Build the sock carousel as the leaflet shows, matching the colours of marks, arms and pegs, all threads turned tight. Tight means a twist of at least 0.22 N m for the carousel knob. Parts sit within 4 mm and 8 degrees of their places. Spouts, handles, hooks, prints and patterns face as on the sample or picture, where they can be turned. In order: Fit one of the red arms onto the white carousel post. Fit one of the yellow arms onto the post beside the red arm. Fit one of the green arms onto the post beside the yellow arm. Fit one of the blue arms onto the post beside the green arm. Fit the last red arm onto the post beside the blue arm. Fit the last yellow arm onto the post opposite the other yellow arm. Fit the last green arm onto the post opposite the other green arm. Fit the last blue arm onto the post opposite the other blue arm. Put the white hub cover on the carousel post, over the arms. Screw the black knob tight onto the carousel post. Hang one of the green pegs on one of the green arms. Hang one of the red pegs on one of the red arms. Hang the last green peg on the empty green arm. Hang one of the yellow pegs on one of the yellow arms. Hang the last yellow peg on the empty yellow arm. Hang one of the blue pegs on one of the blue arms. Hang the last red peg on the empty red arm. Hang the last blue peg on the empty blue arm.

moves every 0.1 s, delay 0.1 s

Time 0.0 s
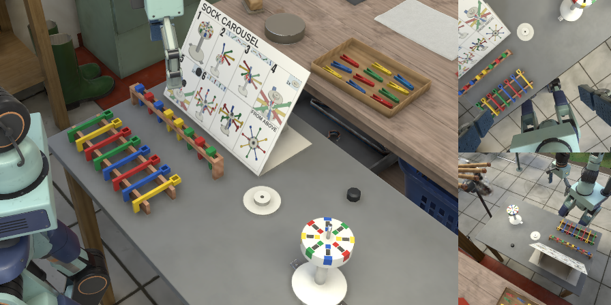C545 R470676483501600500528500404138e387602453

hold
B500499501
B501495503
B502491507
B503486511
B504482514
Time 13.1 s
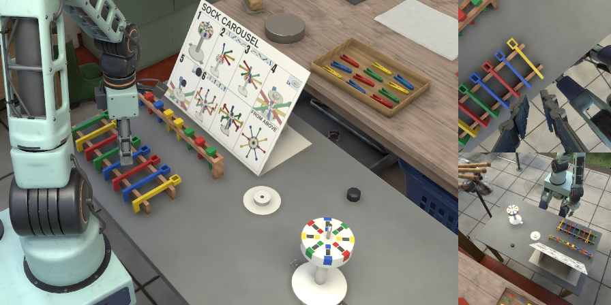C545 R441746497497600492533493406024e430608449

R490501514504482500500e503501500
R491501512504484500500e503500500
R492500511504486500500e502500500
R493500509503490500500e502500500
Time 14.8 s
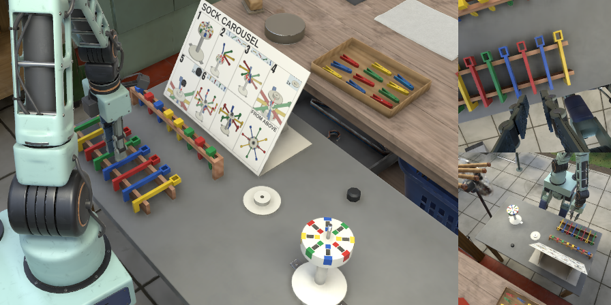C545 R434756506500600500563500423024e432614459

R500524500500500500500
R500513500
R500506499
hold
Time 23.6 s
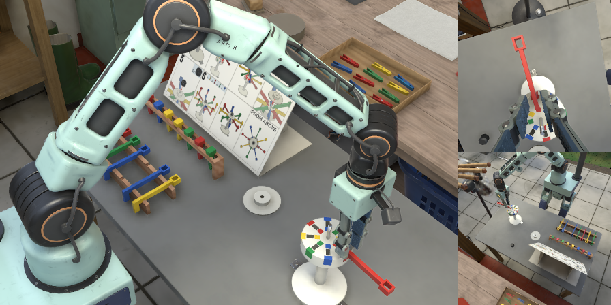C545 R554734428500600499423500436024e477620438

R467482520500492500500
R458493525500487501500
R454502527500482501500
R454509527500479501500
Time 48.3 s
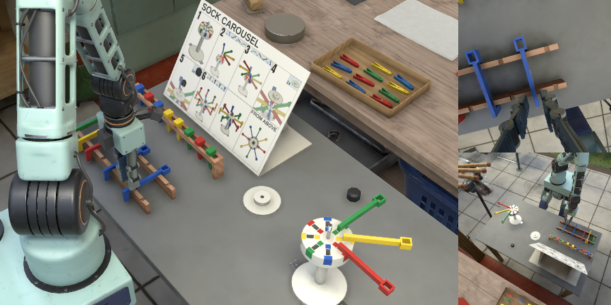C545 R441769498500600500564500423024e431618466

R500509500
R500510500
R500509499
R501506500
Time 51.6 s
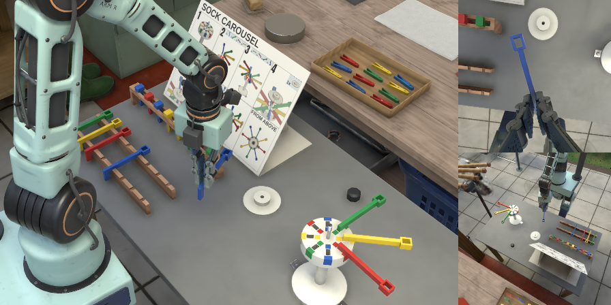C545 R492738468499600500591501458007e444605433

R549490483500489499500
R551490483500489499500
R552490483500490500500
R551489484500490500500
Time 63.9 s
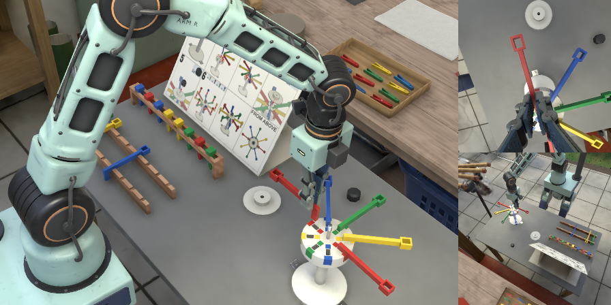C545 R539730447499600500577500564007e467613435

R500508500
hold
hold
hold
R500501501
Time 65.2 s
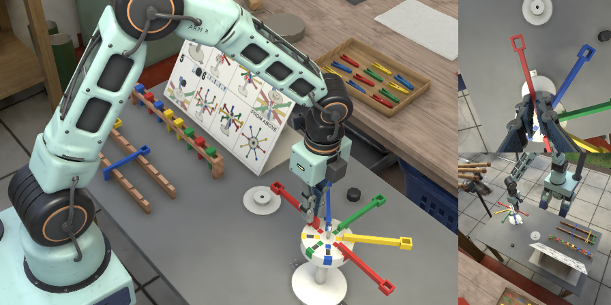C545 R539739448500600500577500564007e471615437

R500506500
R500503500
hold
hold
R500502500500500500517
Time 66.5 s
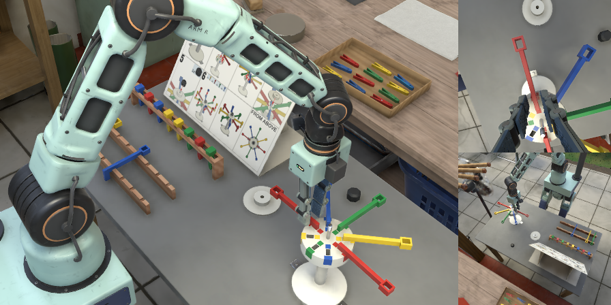C545 R538735449500600500577500564024e467613436

R467487523500505501500
R460497529500508501500
R457504531500512500500
R456508531500515500500
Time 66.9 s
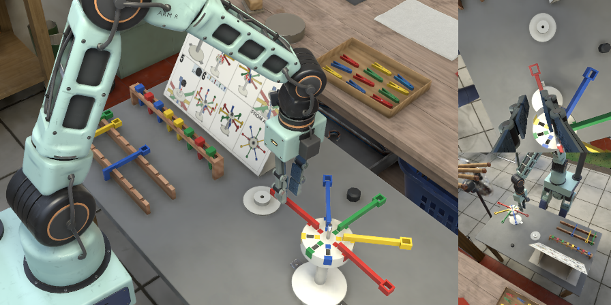C545 R523731459500600500583500556024e455608435

R457509530500516500500
R456509531500517501500
R457508530500517501500e482498508
R457509530500517501500
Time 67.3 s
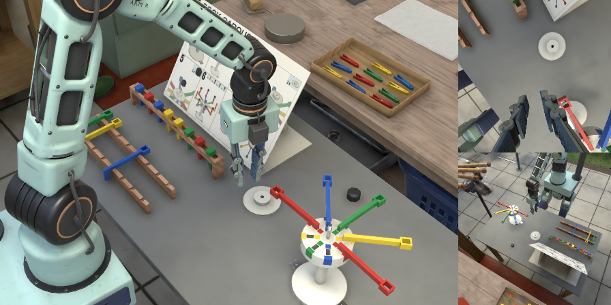C545 R504735472501600500594499534024e447607437

R456510531500517500500
R458509530500517500500
R457509530500517501500
R456509531500517501500
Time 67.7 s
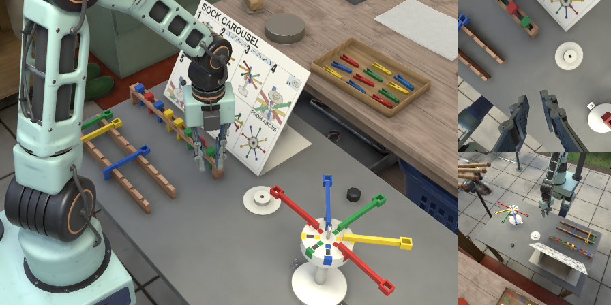C545 R484739486501600500600500509024e441607442

R457509531501517500500
R458508530501517500500
R456509531500517500500
R458509531500517500500
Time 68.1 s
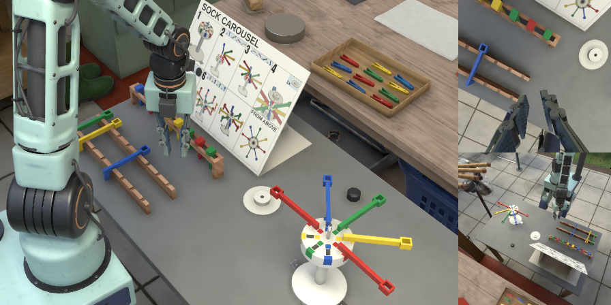C545 R465743499501600500599499483024e434609449

R457509531501517500500e479508519
R457508530501517500500e477509519
R457509530501517501500e478511519
R457509531501517501500
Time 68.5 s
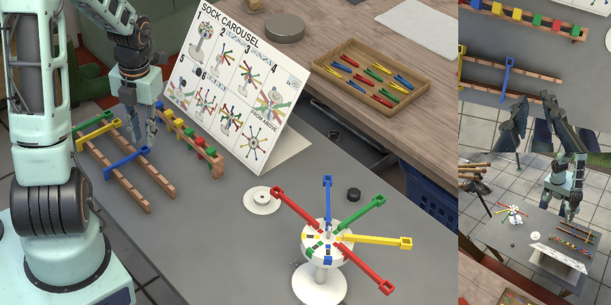C545 R445747513501600500591499458024e424613458

R458509531501517500500
R457510531500517500500
R458511530500516500500
R458513530501515500500
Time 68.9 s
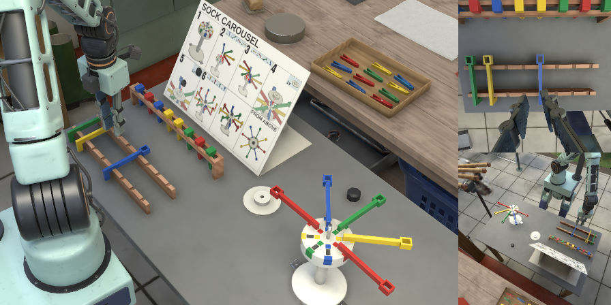C545 R426751526501600499577499437024e413621466

R458518530501513500500
R466524524501509501500
R475530518501505501500
R485530512501503501500
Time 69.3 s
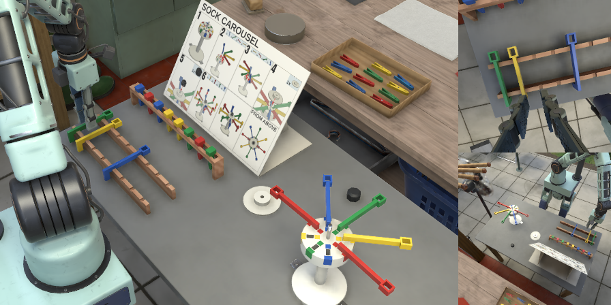C545 R409760537501600499565499424024e403632475

R494522505
R500513501
hold
R500501499
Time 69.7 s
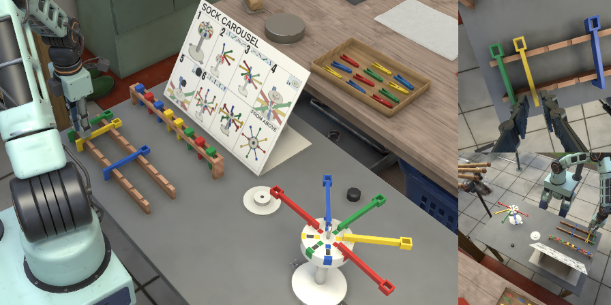C545 R407769540500600500564500423024e403636479

hold
hold
R500503501
R500506500
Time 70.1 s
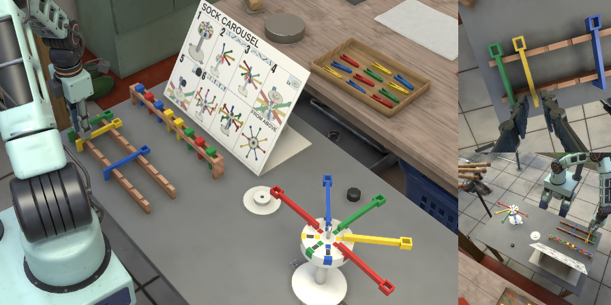C545 R407769539500600500564500423024e403636479

R500509500
R501510500
R501509500
R500507500
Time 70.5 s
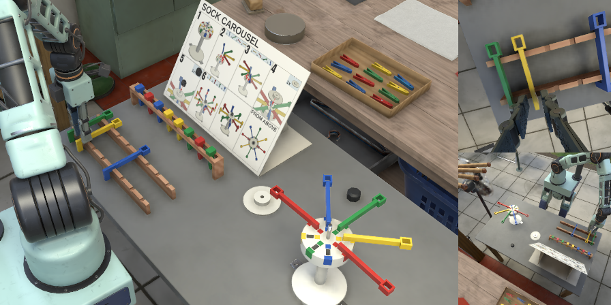C545 R407773539500600500564500423024e403638481

hold
R500501500
hold
hold
R500500500500500500476
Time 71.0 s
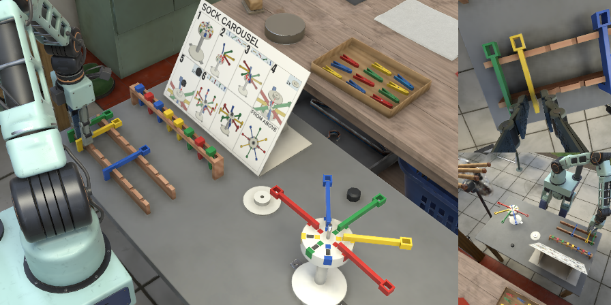C545 R407774539500600500564500423024e403639481

hold
hold
hold
hold
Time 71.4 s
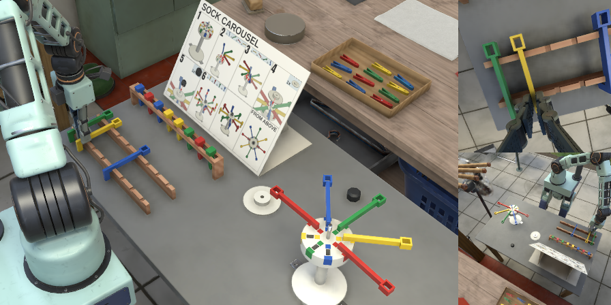C545 R407774539500600500564500423007e403639481

hold
hold
hold
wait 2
R500494500
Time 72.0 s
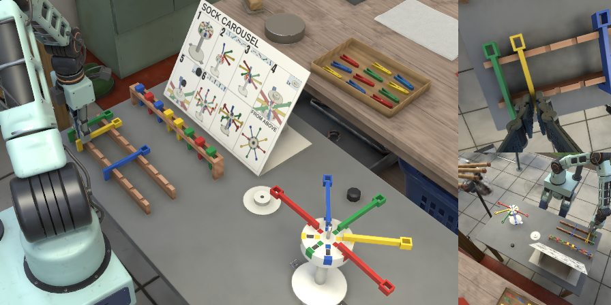C545 R407774539500600500564500423007e403639481

R500485499
R504472497500499500500e499483485
R509462493500497499500e503476480
R518459485500493500500e513470476
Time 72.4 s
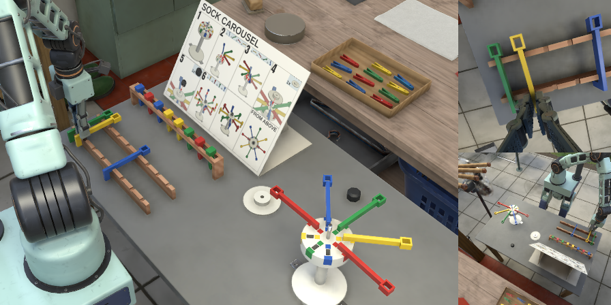C545 R408765539500600501565501424007e404631475

R528462478499488500500
R535469472499482500500
R538477469499478500500
R540483467499476500500
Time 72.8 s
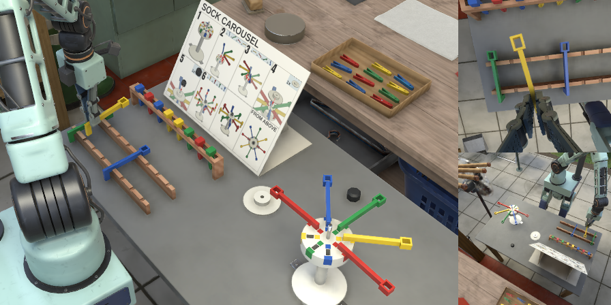C545 R421750528500600501580501440007e414618463

R542486467499475500500
R542489466499475500500
R542492466499475500500
R542492466499474500500
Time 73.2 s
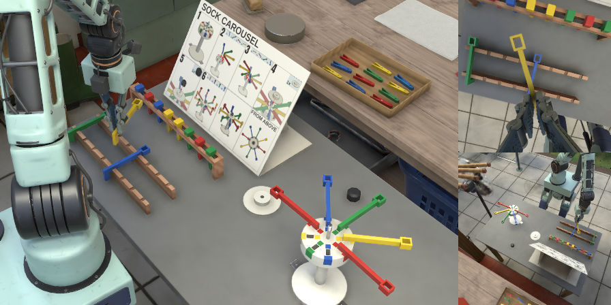C545 R439744514500600501596501474007e427610453

R543492466499475500500
R543492466500475500500
R543492466500474499500
R542491466499474499500
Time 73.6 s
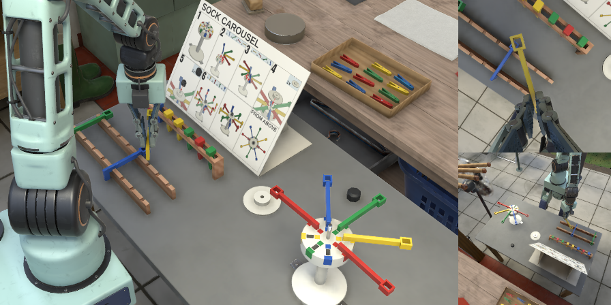C545 R459741499499600501599501512007e435606442

R542491466499475500500
R542492467499475500500
R542492467500474499500
R542492466500474499500
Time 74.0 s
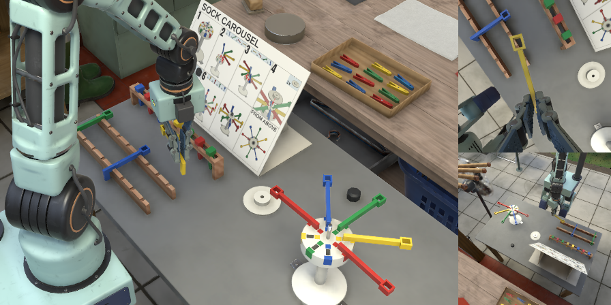C545 R478737484499600500587500549007e440604434

R542492467500475500500
R543492467499475500500e508500496
R543492466499474500500
R542492467500474499500
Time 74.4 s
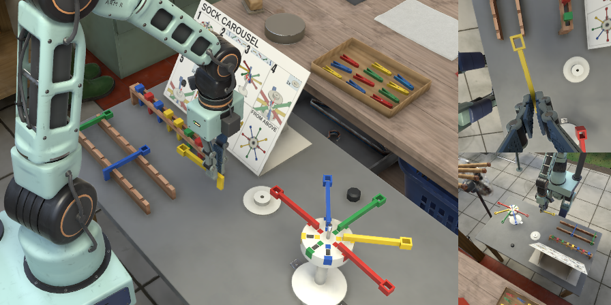C545 R497733469499600500563500578007e445604431

R543492466500474499500
R544492466500475499500
R543492467500476500500
R542492467500480500500
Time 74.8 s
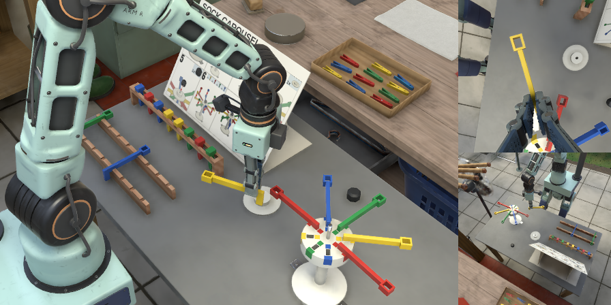C545 R516729454499600500529500596007e452606430

R542493467500485499500
R535498472500491499500
R527504479499495499500
R516510488
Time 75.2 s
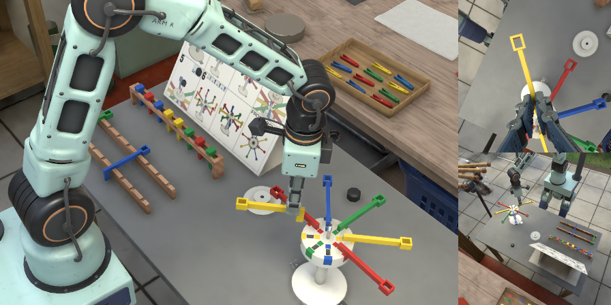C545 R532728441499600500510500600007e462609429

R505512496
R500508500
hold
hold
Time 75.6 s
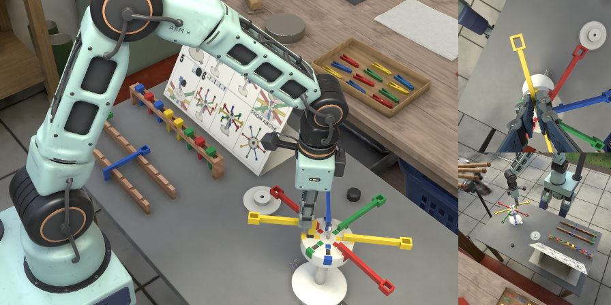C545 R535732439500600500509500600007e464610430

hold
R499500499504500500500
R499501498506500500500
R499500498504500499500
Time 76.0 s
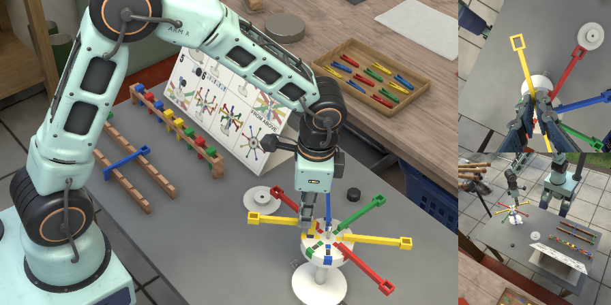C545 R535732439500600504509496600007e464610428

hold
R500500501500500500500
hold
hold
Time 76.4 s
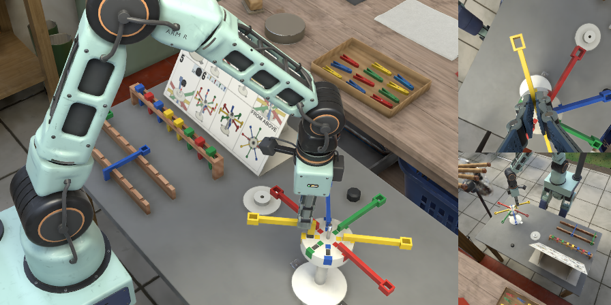C545 R535732439500600505509495599007e464610428

R500501500
R500503501
R500506501
R500508500
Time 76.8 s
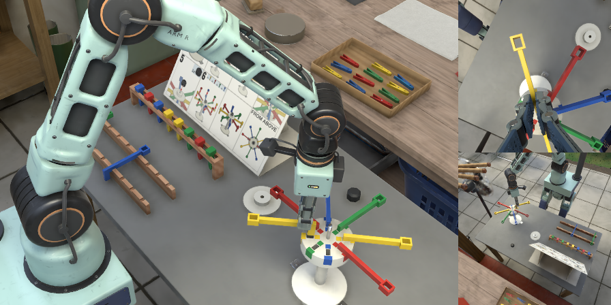C545 R535733439500600505509495599007e465610428

R500509500
R499510500e506502497
R500511500e507503496
R500511500
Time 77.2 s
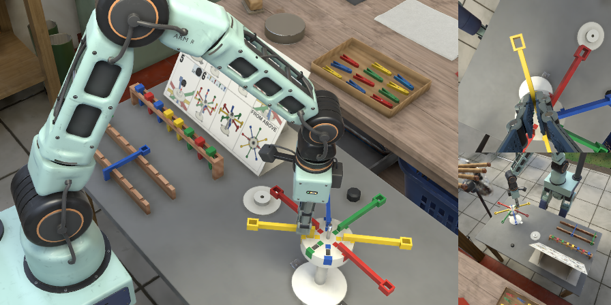C545 R535737439500600505509495599007e468611428

R500508500
R500506500
hold
hold
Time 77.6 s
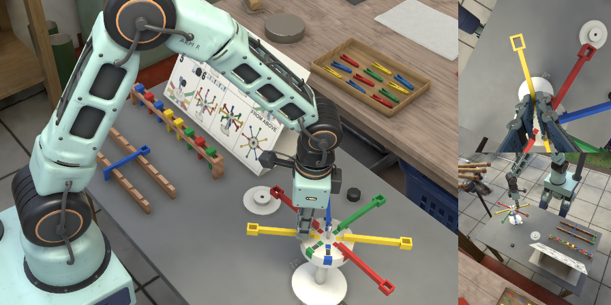C545 R535740439501600505509495599007e469612428

R500502500500501500517
hold
hold
R500500500
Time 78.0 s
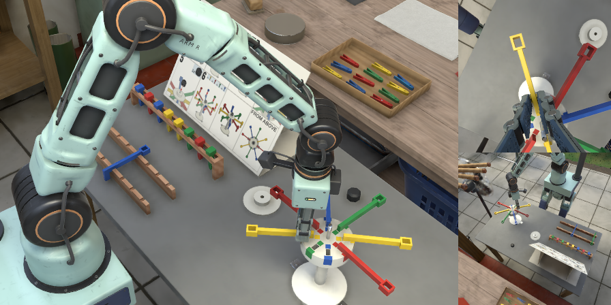C545 R535741439501600505510495599024e469612428

hold
hold
R500496500
R500490500e497496492
R496485503e492494490
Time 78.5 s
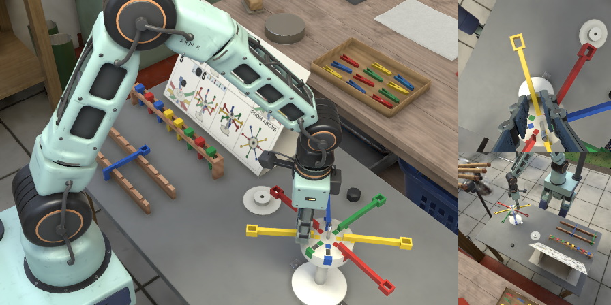C545 R535739439501600505510495599024e468611427

R490483508
R479486518500502500500
R468494527500506501500
R461502532500511501500
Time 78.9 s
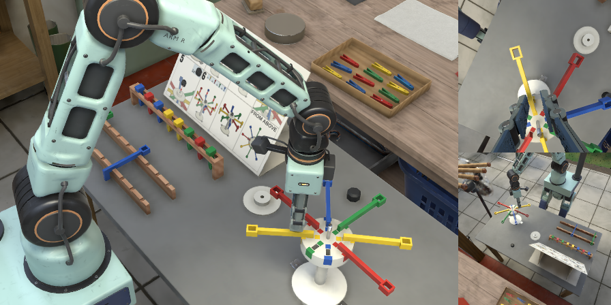C545 R528733444501600505513494599024e459607426

R459506533499516500500
R458507533499520500500
R460507533500522501500
R460507533500523501500
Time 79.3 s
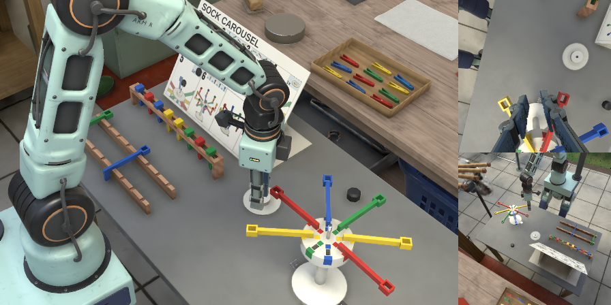C545 R510735459502600504537495593024e450605428

R459507533499524501500
R459507533499524501500
R459508534500524500500
R460508533500524500500
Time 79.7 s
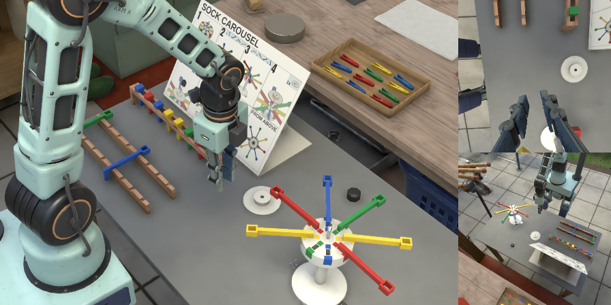C545 R491739474503600502568496574024e445605432

R460507533500524501500
R460507534500524501500
R459507534501524501500
R459507534501524501500
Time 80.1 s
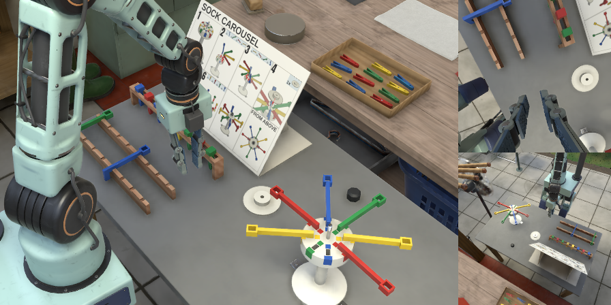C545 R473742488503600501589497545024e441606439

R459507533500525501500
R459507534500525501500e483508525
R459508534501524501500
R459508534501524501500
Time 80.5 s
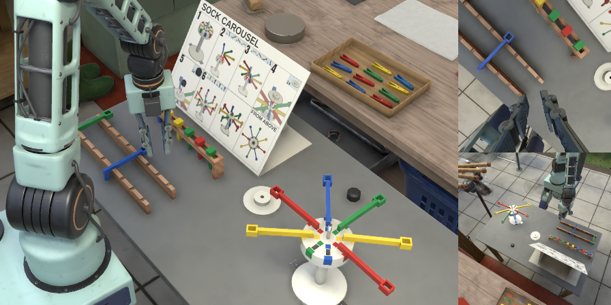C545 R455745503502600500599498510024e434609450

R460507533500524500500
R459507534500524500500
R459507534501523501500
R459508534501524501500
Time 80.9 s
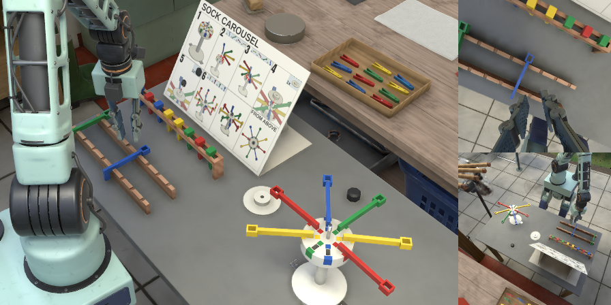C545 R436748518502600499597498474024e424615461

R460507534501524501500
R460508533501523501500
R460509533502523500500
R461512533502521500500
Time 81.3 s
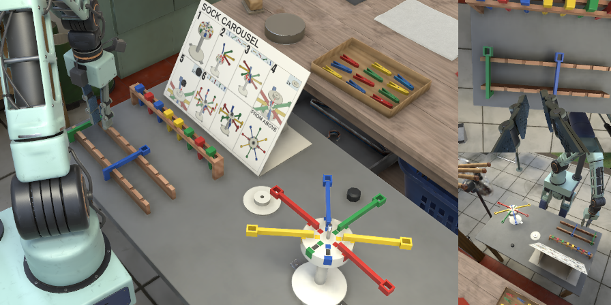C545 R418752533501600499581499442024e414623470

R461517533501517500500
R466524529501512500500
R476530520501507501500
R487528511501503501500e489522514
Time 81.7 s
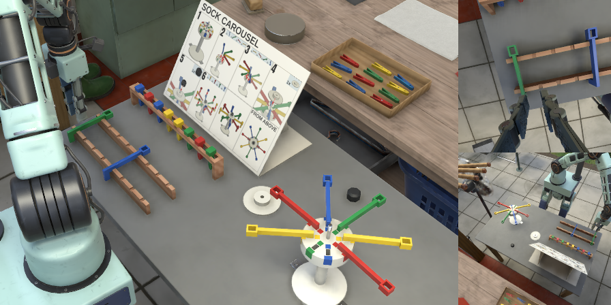C545 R402761546501600499566499425024e404636480

R496521505
R499512501
R500505500
hold
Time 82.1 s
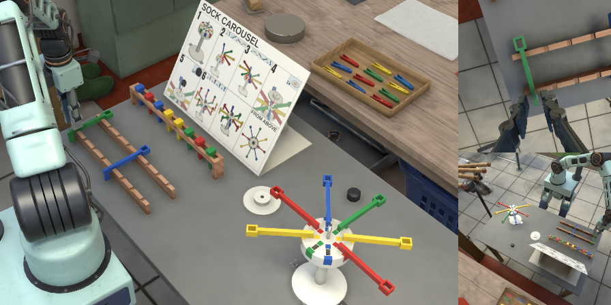C545 R400769548500600499565499424024e402641482

hold
hold
R501503500
R501506500
R500509500
